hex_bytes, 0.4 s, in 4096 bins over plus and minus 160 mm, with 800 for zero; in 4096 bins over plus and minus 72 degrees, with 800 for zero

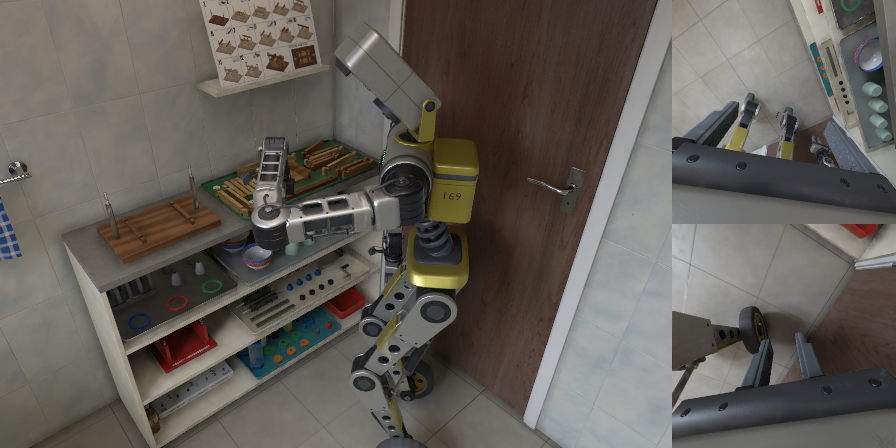R 213 1277 1524, 0 100 0, 17 0 99, 30. L -160 764 1210, -1 100 3, 1 -3 100, 110. Base. Camera 1743, 0 55 84, 100 0 0

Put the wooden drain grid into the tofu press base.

800800800800800800B9E7EF7D67F98227F17F2000800800800
